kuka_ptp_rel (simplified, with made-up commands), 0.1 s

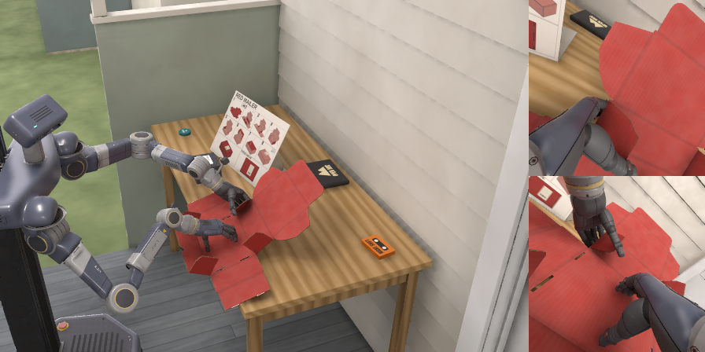R joints 22 50 -62 94 15 -69 38, 600 -31 806, 31 8 -95, 92 23 32, 84, tips 14 -3 126, 21 94 127, 3 98 125, -12 100 122, -28 98 105. L joints 31 83 -87 71 64 -45 117, 701 73 855, 33 -79 -52, -71 -57 41, 96, tips 15 12 123, 21 -109 123, 4 -106 125, -13 -107 122, -28 -104 103. Torso joints 410. Base. Camera 547 -1663 2085, 11 84 -52, 99 -13 0

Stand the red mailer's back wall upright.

R: PTP_REL {A1 -0.76, A2 0.89, A3 0.48, A4 -1.02, A5 1.11, A6 -1.15, A7 -0.11}
R: GRIP(68.5)
L: PTP_REL {A1 1.16, A2 -0.74, A3 -0.76, A4 1.40, A5 -2.44, A6 2.09, A7 -1.06}
L: GRIP(88.7)
L: SET_thumb({thumb_x -0.3, thumb_y -1.4, thumb_z -0.1})
L: SET_index({index_x 0.7, index_y 1.3, index_z -0.3})
